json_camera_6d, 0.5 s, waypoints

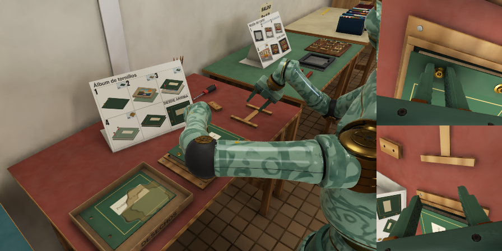R 286 -92 1168, -41 56 72, 75 65 -7, 54. L 38 137 992, 4 82 57, -80 -32 51, 16. Base. Camera 1554, -3 -82 -57
{"right": {"position": [0.286, -0.092, 1.168], "rotation": [0.512, -0.517, 0.686, 0.755, 0.652, -0.072], "gripper": 0.054}, "left": {"position": [0.038, 0.137, 0.992], "rotation": [-0.599, 0.476, -0.644, -0.800, -0.317, 0.510], "gripper": 0.016}, "base": [0.000, 0.000, 0.000]}

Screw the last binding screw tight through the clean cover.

{"right": {"position": [0.287, -0.092, 1.168], "rotation": [0.512, -0.517, 0.686, 0.755, 0.652, -0.072], "gripper": 0.055}, "left": {"position": [0.039, 0.137, 0.993], "rotation": [-0.981, -0.078, 0.180, 0.192, -0.566, 0.802], "gripper": 0.000}, "base": [0.000, 0.000, 0.000]}
